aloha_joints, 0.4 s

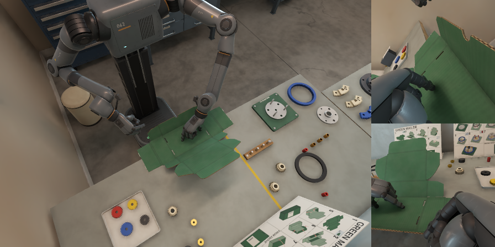R joints -29 37 -9 137 41 -49 46, 407 -185 958, 3 68 -73, 98 -15 -10, 0, tips 24 44 82, 24 49 124, 6 44 75, -13 41 67. L joints 77 44 -117 84 -6 8 65, 561 23 877, 26 -1 -97, -8 100 -3, 67, tips 17 10 122, 29 -102 125, 6 -44 75, -13 -40 67. Torso joints 761. Base. Camera 929 -283 1892, -39 27 -88, 55 83 2
[1.338, 0.768, -2.044, 1.467, -0.099, 0.135, 1.142, 0.70, 0.017, 0.010, 0.122, 0.029, -0.102, 0.125, 0.006, -0.044, 0.075, -0.013, -0.040, 0.067, -0.499, 0.639, -0.163, 2.393, 0.714, -0.864, 0.802, 0.00, 0.024, 0.044, 0.082, 0.024, 0.049, 0.124, 0.006, 0.044, 0.075, -0.013, 0.041, 0.067, 0.761, 0.000, 0.000, 0.000]

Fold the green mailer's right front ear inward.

[1.302, 0.754, -2.035, 1.429, -0.100, 0.146, 1.122, 0.54, 0.020, 0.007, 0.123, 0.028, -0.089, 0.127, 0.006, -0.044, 0.075, -0.013, -0.040, 0.067, -0.523, 0.511, -0.302, 2.296, 0.422, -0.718, 0.740, 0.00, 0.024, 0.045, 0.080, 0.024, 0.048, 0.124, 0.006, 0.044, 0.075, -0.013, 0.041, 0.066, 0.761, 0.000, 0.000, 0.000]
